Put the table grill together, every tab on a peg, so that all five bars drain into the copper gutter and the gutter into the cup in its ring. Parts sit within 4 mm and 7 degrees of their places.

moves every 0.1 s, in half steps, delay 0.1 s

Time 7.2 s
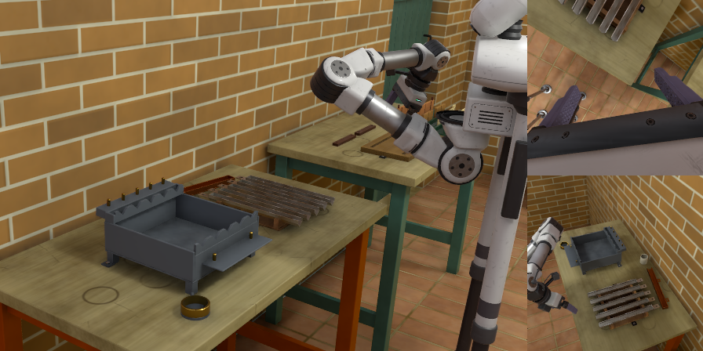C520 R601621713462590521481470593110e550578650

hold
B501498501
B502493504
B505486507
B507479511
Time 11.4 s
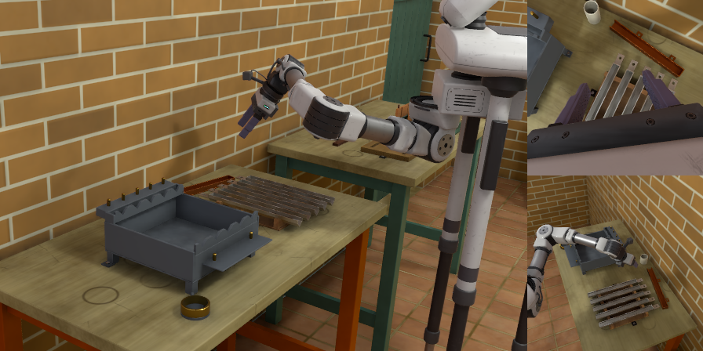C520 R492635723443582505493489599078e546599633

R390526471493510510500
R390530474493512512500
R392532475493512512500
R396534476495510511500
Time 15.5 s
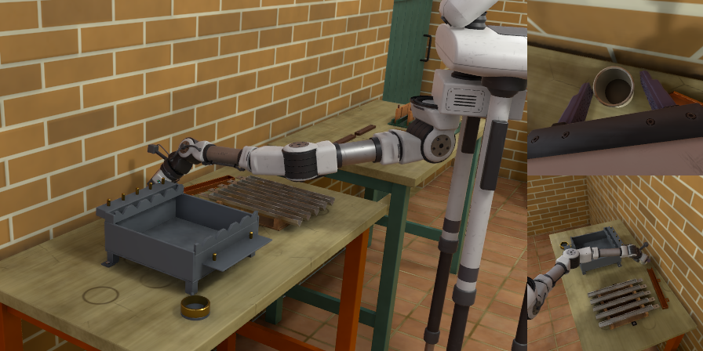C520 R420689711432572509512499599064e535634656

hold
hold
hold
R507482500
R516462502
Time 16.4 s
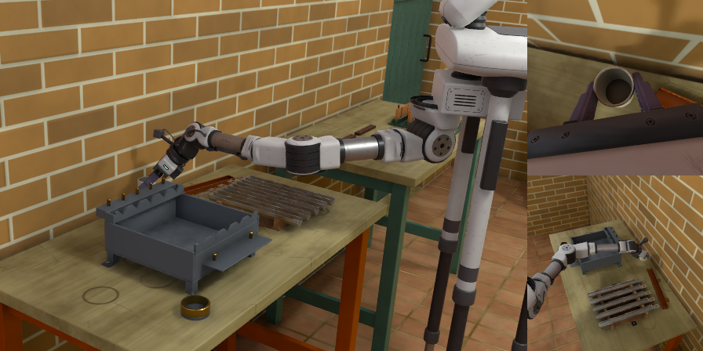C520 R425674711432572509512499599051e535628651

R513392479500498500500
R513392475
R520400463
R526410447
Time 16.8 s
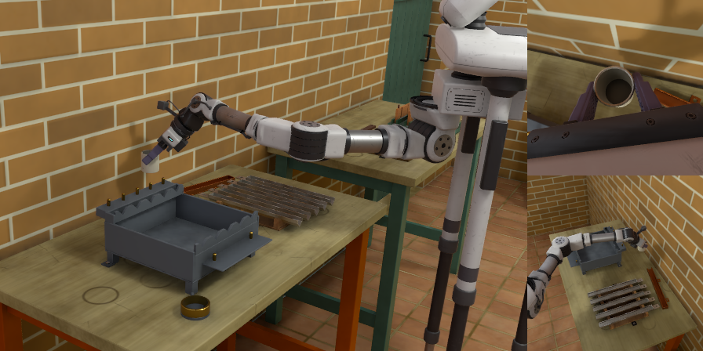C520 R428652706431572508511499599051e537617645

R535426432
R541442421
R546460410501498498500e548474424
R549472407
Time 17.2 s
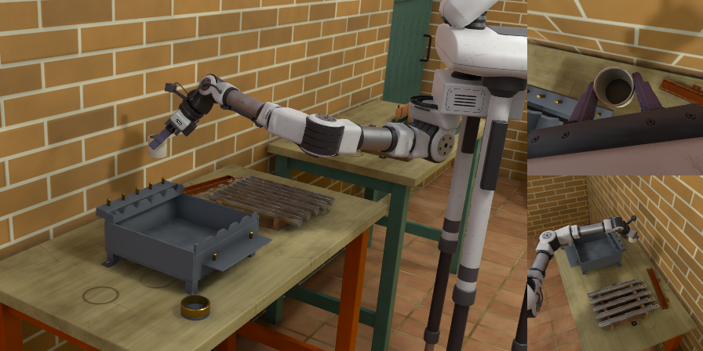C520 R436637691431572508511499599051e544609632

R551484403500498500500
R552490402
R551496401500498500500
R551500401
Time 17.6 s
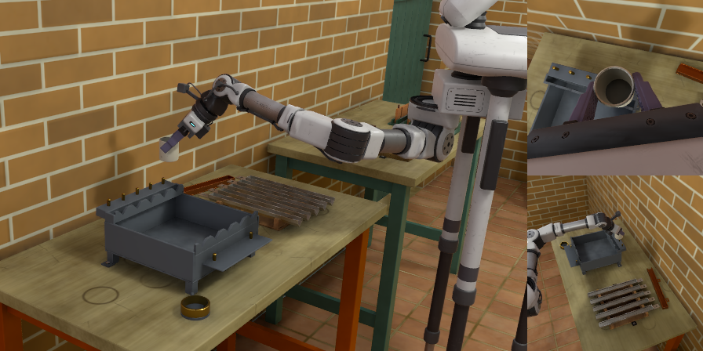C520 R448634671431572507509499600051e557607616

R551504401
R552506402498498499500
R552510402
R552510402501498498500
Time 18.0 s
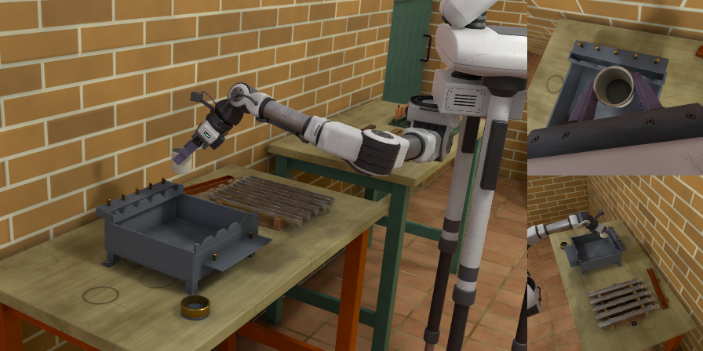C520 R460635648431572506508500600051e576609600

R551510401501498498500
R552512402500498500500
R552516402
R551520403500498500500
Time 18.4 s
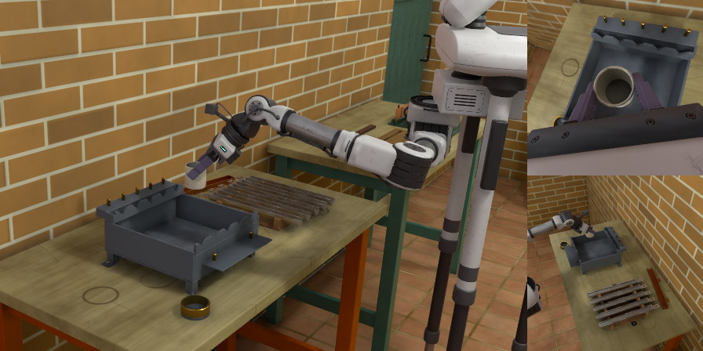C520 R470637630431572505507500600051e589613594

R551524403
R551528406
R550534405498498499500
R549538407
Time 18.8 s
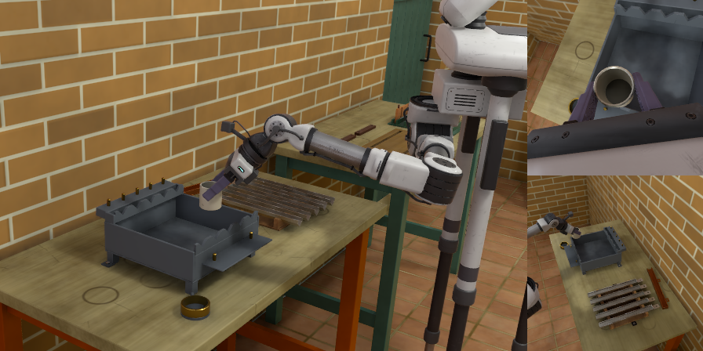C520 R480642610431572505506500600051e605619589

R549542409
R549546412501498498500
R544548416
R541550424500498500500
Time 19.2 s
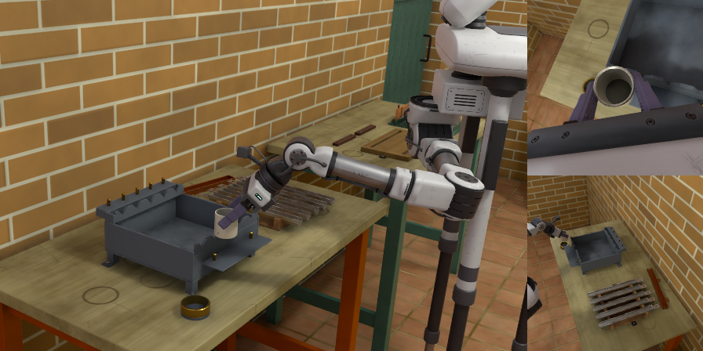C520 R492653589431573504505500600051e620628587

R535548436
R529542447
R521532461
R515524473
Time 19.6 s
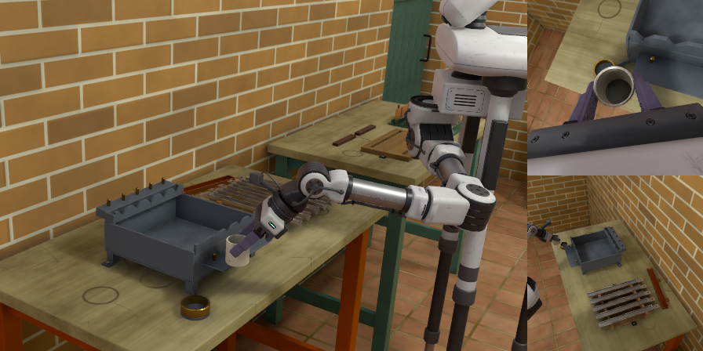C520 R498661578431573503504500600051e625633588

R507514488
hold
hold
hold
R485506497500500497500
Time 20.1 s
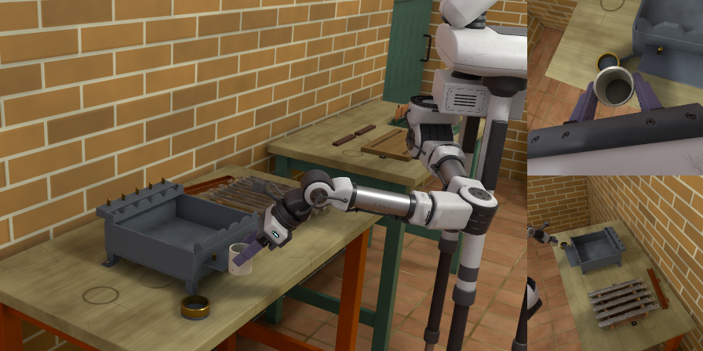C520 R499663576431573503504500600051e626635588

R470516493499500494500
R452528492500500490500
R439534488499498487500
R429536488499498487500
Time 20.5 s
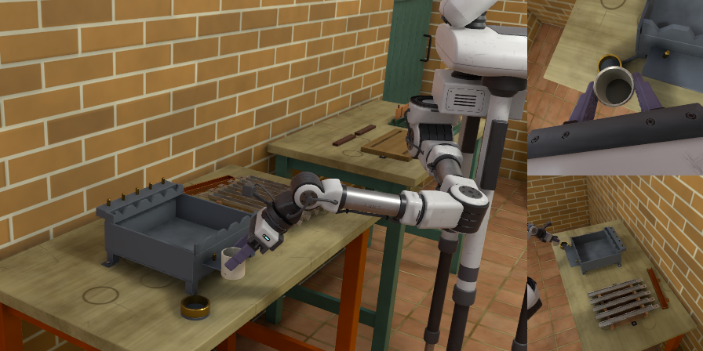C520 R493667574434575503504500600051e619634588

R431538486498500486500
R441538489498500489500
R454538491499500492500
R472536494499498494500
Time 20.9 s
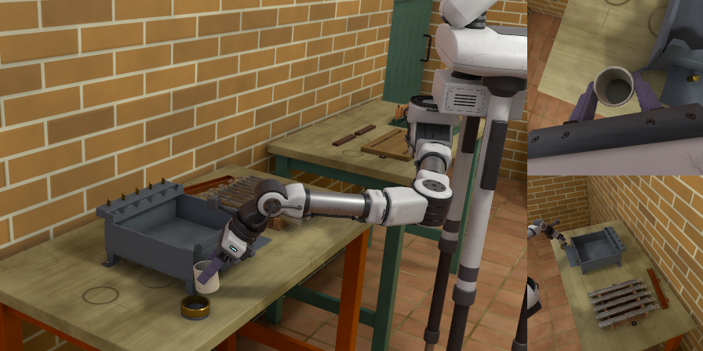C520 R479674572442581503504499600051e600632590

R485534497
R496528499500500497500
R499524502
R497518500500500500500
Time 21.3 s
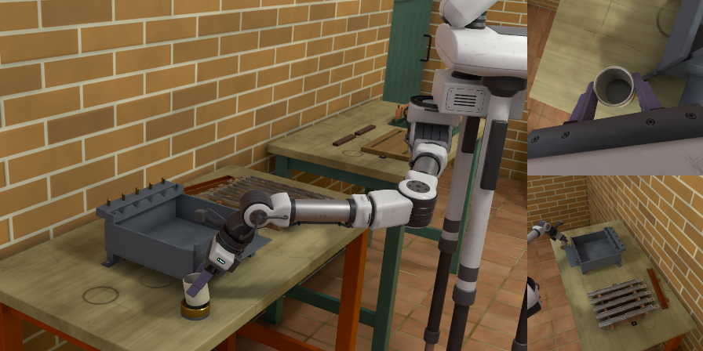C520 R475682571444583502503500600051e594634592

R493516500499500504500
R497518500501500513500
R502520501501500523500
R506512499502500524500
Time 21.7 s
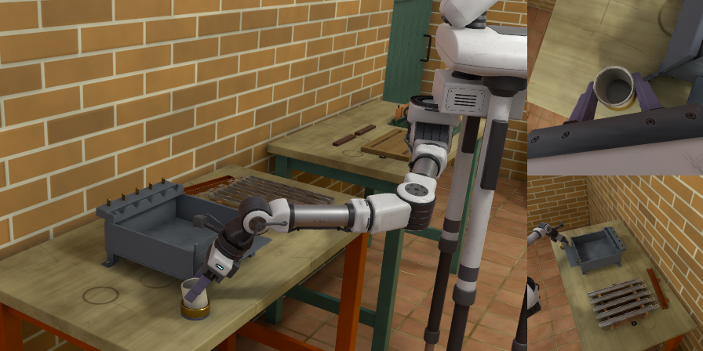C520 R474685571442581502504500600051e595637593

R506508499501500518500
R503508500500500510500
hold
R500506500
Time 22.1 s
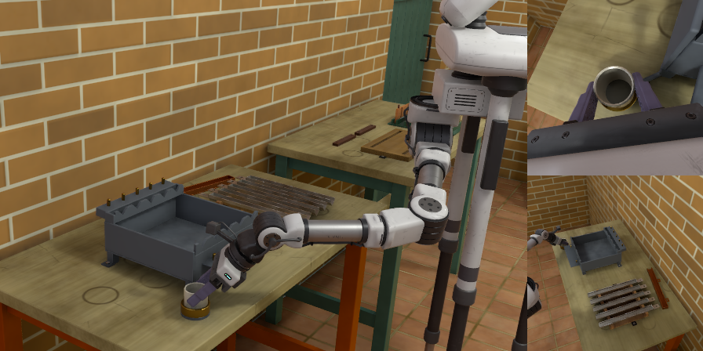C520 R475686571430572503504500600051e603644592

hold
R500506500500500497514
R500504500
R500500500
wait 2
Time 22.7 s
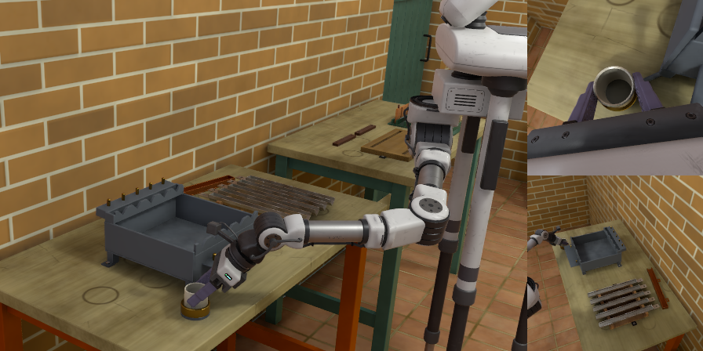C520 R475687571431572503504500600059e603644592

hold
hold
hold
R500482500
